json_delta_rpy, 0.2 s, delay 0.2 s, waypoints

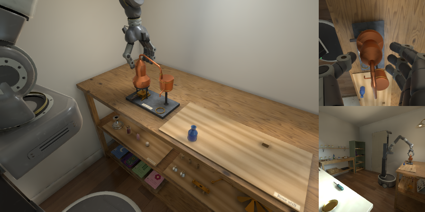R 626 48 231, 5 -2 -100, 94 -33 6, 72, tips 0 -48 176, 30 48 178, 0 47 178, -30 47 178. Camera -56 -449 572, 70 39 -60, 48 -87 -1

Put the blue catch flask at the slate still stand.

{"arm": {"position": {"x": -15.7, "y": -19.9, "z": 66.9}, "rotation": {"roll": 1.2, "pitch": -0.5, "yaw": -5.0}, "thumb": {"thumb_x": 0.0, "thumb_y": -0.4, "thumb_z": 0.0}, "index": {"index_x": 0.0, "index_y": -2.1, "index_z": 0.0}, "middle": {"middle_x": 0.0, "middle_y": -2.1, "middle_z": 0.0}, "ring": {"ring_x": 0.0, "ring_y": -2.1, "ring_z": 0.0}}}
